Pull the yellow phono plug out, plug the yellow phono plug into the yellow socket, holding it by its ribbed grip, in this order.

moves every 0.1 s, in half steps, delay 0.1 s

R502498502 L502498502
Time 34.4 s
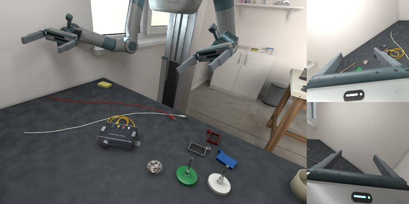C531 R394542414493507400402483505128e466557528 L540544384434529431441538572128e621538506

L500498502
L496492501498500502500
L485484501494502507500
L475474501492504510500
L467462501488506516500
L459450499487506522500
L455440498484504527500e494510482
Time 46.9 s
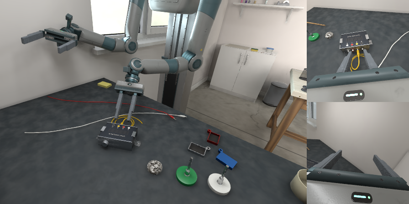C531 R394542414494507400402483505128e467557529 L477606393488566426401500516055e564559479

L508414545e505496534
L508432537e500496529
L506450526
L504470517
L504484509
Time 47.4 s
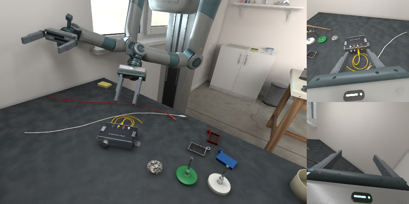C531 R394542414494507400402483505128e467557528 L478591401488566425401500517070e564559485

hold
hold
hold
hold
hold
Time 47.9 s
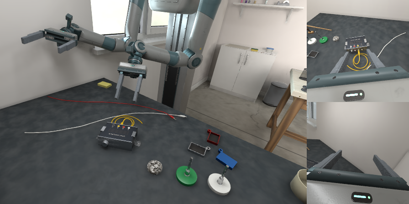C531 R394542414494507400402483505128e466557528 L479590402488565425401500516070e564558485

hold
hold
hold
hold
hold
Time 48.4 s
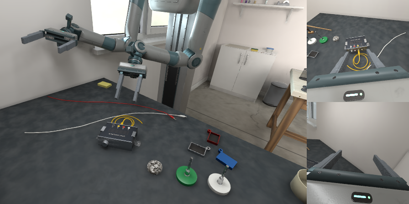C531 R394542414494507400402483505128e467557528 L479590402488565425401500516070e564558485

done
